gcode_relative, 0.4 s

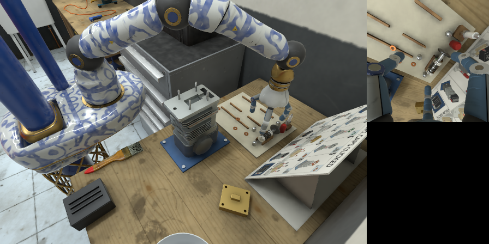R 500 -425 86, 0 0 -100, 0 -100 0, 105, tips 0 -61 147, 52 30 147, -52 30 147. Base. Camera -11 -678 622, 36 58 -73, 82 -57 -4

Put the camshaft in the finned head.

G91 G1 X-0.4 Y0.3 Z-30.5 A0.1 B0.2 C0.3 S105.5
